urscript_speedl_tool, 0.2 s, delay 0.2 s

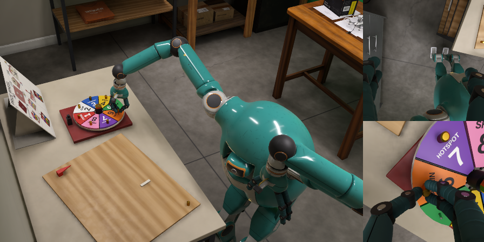R -276 1344 1583, -9 100 2, -97 -9 23, 2, tips 0 -9 145, 12 10 147, -12 10 146. L 291 1015 775, 0 100 0, -61 0 79, 126, tips 0 75 145, 12 -74 147, -12 -74 147. Base. Camera 1426, 2 67 75, 100 -3 0

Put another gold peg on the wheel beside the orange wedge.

speedl(in_tool([0.000, 0.000, 0.000, 0.00, 0.00, 0.00]), a=5) # right
rq_move(255) # right
set_thumb([0.000, 0.000, 0.000]) # right
set_index([0.000, 0.000, 0.000]) # right
set_middle([0.000, 0.000, 0.000]) # right
speedl(in_tool([0.000, 0.000, 0.000, 0.00, 0.00, 0.00]), a=5) # left
rq_move(0) # left
set_thumb([0.000, 0.000, 0.000]) # left
set_index([0.000, 0.000, 0.000]) # left
set_middle([0.000, 0.000, 0.000]) # left
set_base([0.000, 0.000, 0.00])
